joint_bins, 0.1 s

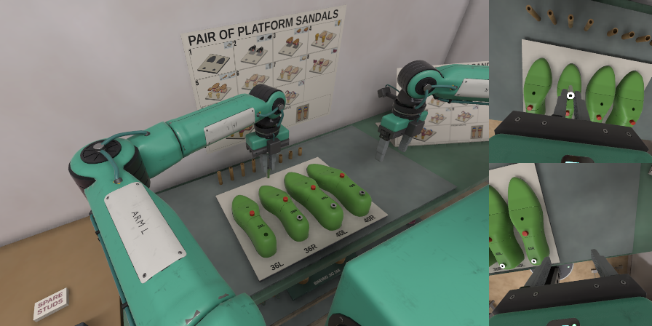R joints 95 72 -86 129 -84 95 -124, 434 -330 169, 0 0 -100, 0 -100 0, 80. L joints 96 17 -93 93 -85 88 -105, 576 -6 148, 1 0 -100, 0 -100 0, 14. Torso joints 587. Base. Camera 84 257 614, 73 -28 -62, -42 -90 -8

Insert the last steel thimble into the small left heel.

128 128 128 128 128 128 128 186 128 137 128 146 128 128 137 0 128 128 128 128
